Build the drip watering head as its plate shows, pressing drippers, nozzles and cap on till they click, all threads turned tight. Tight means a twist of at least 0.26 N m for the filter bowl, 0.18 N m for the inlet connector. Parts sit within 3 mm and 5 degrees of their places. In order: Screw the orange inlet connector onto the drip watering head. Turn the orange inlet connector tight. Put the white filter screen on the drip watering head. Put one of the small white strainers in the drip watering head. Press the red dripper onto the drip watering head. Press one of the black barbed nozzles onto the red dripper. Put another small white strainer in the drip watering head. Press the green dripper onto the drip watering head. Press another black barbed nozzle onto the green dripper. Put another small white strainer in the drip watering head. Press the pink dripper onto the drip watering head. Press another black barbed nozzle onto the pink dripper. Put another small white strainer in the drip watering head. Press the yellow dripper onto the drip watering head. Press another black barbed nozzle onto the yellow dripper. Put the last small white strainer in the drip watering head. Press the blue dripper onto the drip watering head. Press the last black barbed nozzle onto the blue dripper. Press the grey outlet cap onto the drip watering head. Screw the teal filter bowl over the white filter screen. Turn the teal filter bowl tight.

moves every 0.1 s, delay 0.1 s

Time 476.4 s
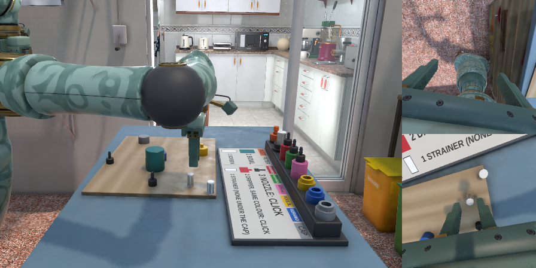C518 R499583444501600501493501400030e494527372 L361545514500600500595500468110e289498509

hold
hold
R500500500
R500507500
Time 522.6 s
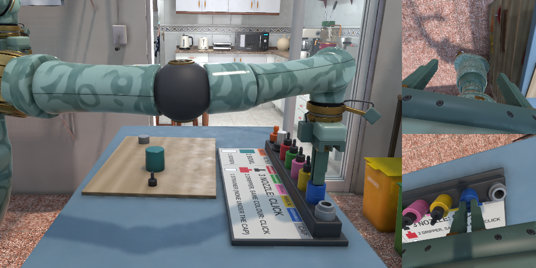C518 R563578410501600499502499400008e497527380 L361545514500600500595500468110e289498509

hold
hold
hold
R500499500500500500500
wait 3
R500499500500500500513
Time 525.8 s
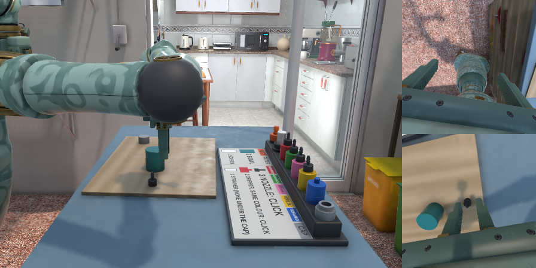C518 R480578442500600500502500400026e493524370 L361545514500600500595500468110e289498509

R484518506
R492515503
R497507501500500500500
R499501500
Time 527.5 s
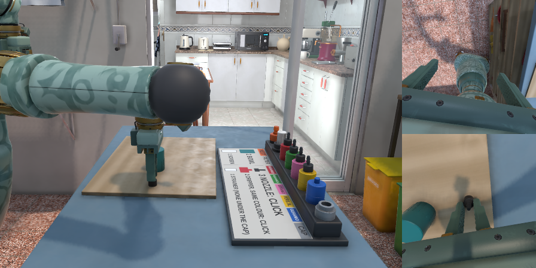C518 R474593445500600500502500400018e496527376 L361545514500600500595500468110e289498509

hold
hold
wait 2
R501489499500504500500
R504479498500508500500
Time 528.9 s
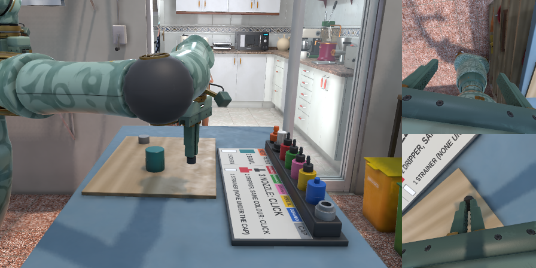C518 R501573435499600501453500412007e490523363 L361545514500600500595500468110e289498509

R550490480499520499500
R550490480500520499500e501500502
R549490481500519499500
R549490481500519499500
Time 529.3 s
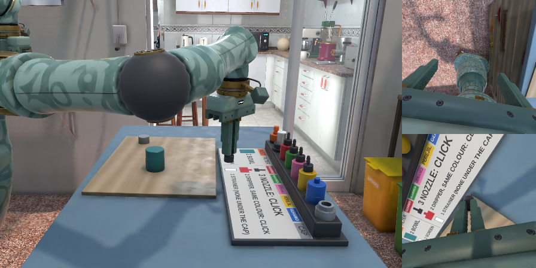C518 R522569426499600501429500429007e489522362 L361545514500600500595500468110e289498509

R550490481499519499500
R550490481499520499500
R550492481499520499500
R550494481500519499500
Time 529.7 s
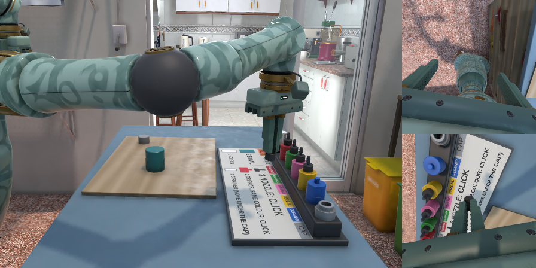C518 R543565418499600500412500452007e491521367 L361545514500600500595500468110e289498509

R545497483500519499500
R537502485499519500500
R525508490499516500500
R515511494499511499500
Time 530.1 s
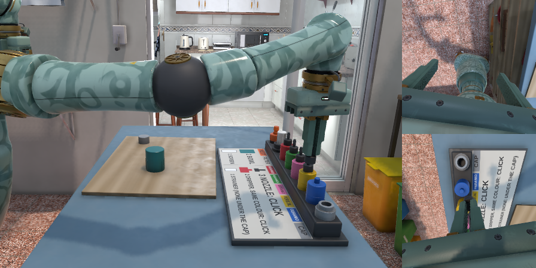C518 R560564411499600501402499478007e496524379 L361545514500600500595500468110e289498509

R508507497499506499500
hold
hold
hold
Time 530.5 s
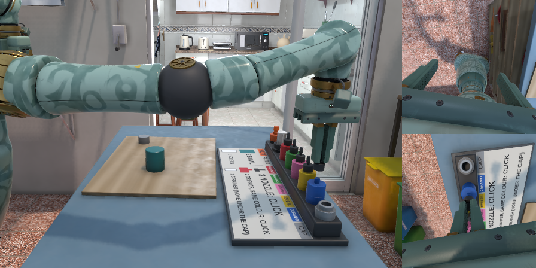C518 R563567410500600500401500486007e498526383 L361545514500600500595500468110e289498509

R500504500
R500508500
R500509500
R500509500
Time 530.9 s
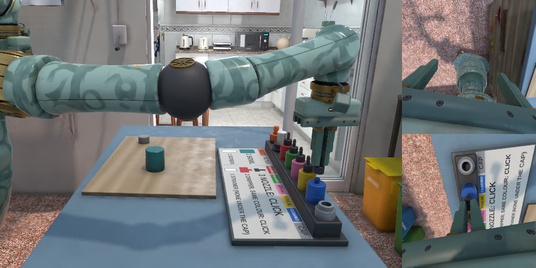C518 R563569411500600500401500485007e497526383 L361545514500600500595500468110e289498509

R499510500
R499512499
R500513499
R500516500
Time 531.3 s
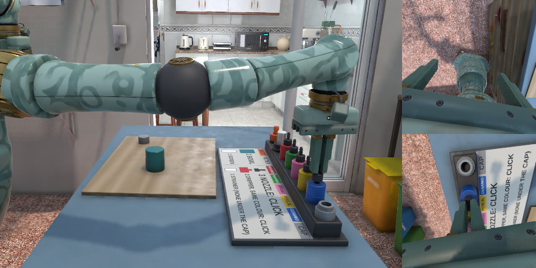C518 R563572410501600501401501486007e497526382 L360545514500600500595500468110e289498509

R501519500
R501521500
hold
hold
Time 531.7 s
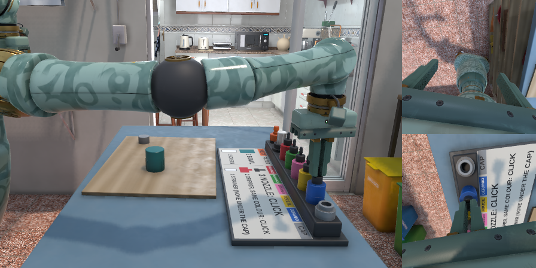C518 R563574410502600501401502486007e497526380 L360545514500600500595500468110e289498509

R501513501
R501509500
R501508500
hold
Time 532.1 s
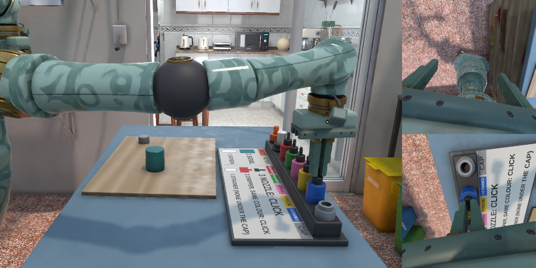C518 R563574410501600501401501486007e497526381 L360545514500600500595500468110e289498509

hold
hold
R501503500
R501499500
R501498500
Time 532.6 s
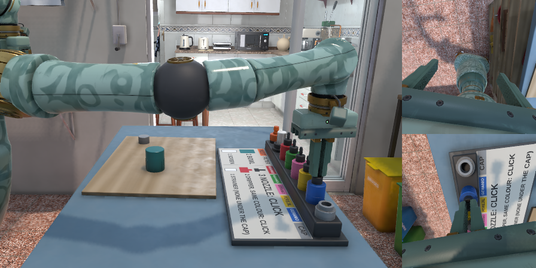C518 R563574410500600501401501486007e497526381 L360545514500600500595500468110e289498509

hold
hold
hold
R500500500500500500500
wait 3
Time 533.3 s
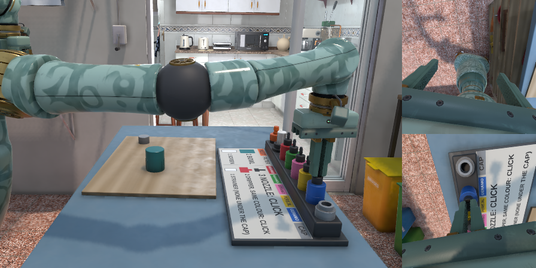C518 R563574410499600500401499486007e497526382 L361545514500600500595500468110e289498509

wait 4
R500500500500500500513
hold
hold
hold
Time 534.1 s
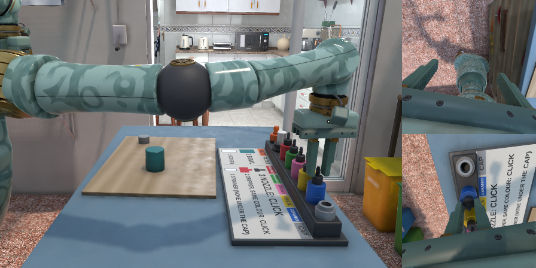C518 R563574411499600500401499486020e497526382 L361545514500600500595500468110e289498509

hold
R499492500500499499500
R499482501500497499500
R492476508500495500500
R483476518500493500530
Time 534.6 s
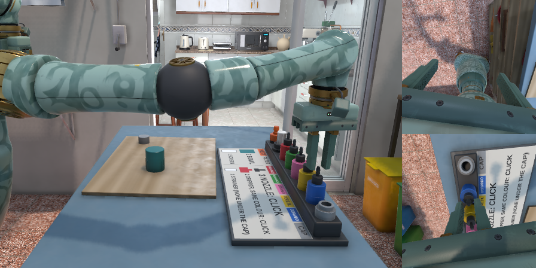C518 R562569411500600500401500483020e497526382 L361545514500600500595500468110e289498509

R474481528500491500500
R467490535500491500500
R463498539500491500500
R462504540500491501500
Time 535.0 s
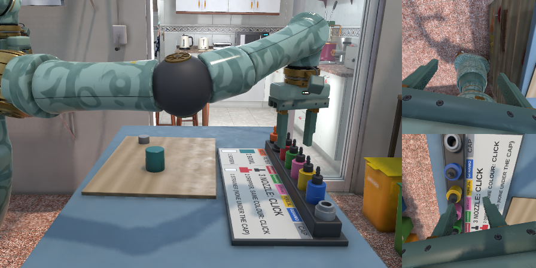C518 R551563424501600500404501471050e496524379 L361545514500600500595500468110e289498509

R462506540500492501500
R462508540500492501500
R462508540501491501500
R462508541501491501500
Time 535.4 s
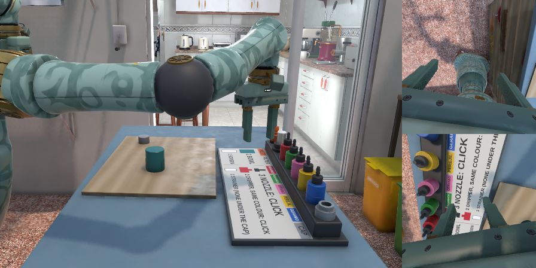C518 R535566441500600499409500459050e497525381 L361545514500600500595500468110e289498509

R462507541500491500500
R462507540500491500500
R463507540501492501500
R463507540501492501500
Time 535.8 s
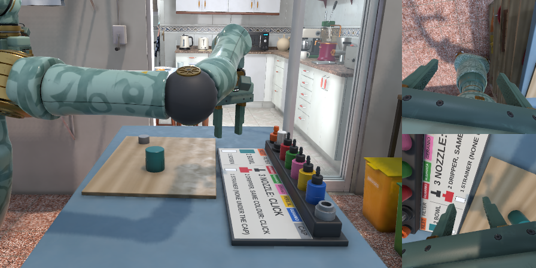C518 R519569458501600500415500447050e499530389 L361545514500600500595500468110e289498509

R463507540500491500500e502510535
R463507540500491500500e500509536
R463507540500491500500e498508536
R462507539500492501500e496507538
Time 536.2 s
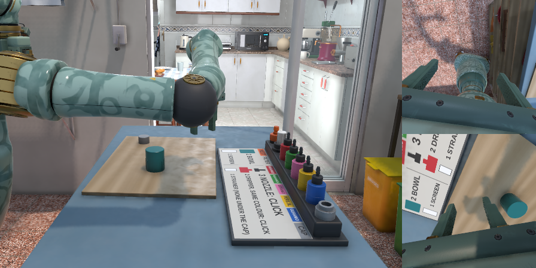C518 R503572475500600500422500437050e499535404 L361545514500600500595500468110e289498509

R463506539501492501500e494504539
R463507540501491500500e492502539
R463507540501491500500e489502541
R463507539500492500500e487500541
